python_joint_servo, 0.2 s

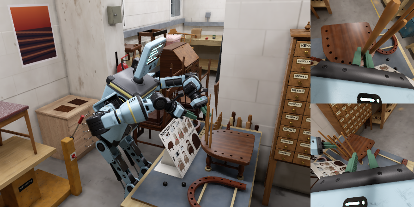R joints 149 69 -100 105 -71 47 -2, 578 -280 1205, 67 55 -50, 63 -77 -1, 30. L joints 126 22 -85 102 -123 68 61, 601 -14 1094, 69 -33 -64, -44 -90 0, 9. Torso joints 407. Base. Camera 890 -1379 1755, -40 83 -39, 91 42 -2
right.servo_j([2.598, 1.199, -1.738, 1.835, -1.244, 0.816, -0.027])
right.gripper.move(0.030)
left.servo_j([2.191, 0.391, -1.491, 1.782, -2.139, 1.188, 1.058])
left.gripper.move(0.009)
torso.move(0.407)
base.move(0.000, 0.000, 0.000)

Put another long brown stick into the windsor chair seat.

left.servo_j([2.183, 0.391, -1.495, 1.786, -2.151, 1.185, 1.065])
left.gripper.move(0.000)
